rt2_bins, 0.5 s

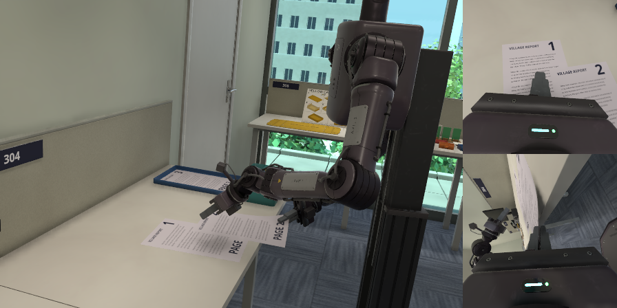R 219 -145 13, 75 56 -34, -28 -20 -94, 2. L 463 46 83, 68 -24 -69, -33 -94 0, 0. Base. Camera 305 1292 602, 7 -97 -25, -99 -10 9

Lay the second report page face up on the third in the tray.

0 131 130 156 128 128 128 254 128 128 128 128 128 128 252 128 128 128
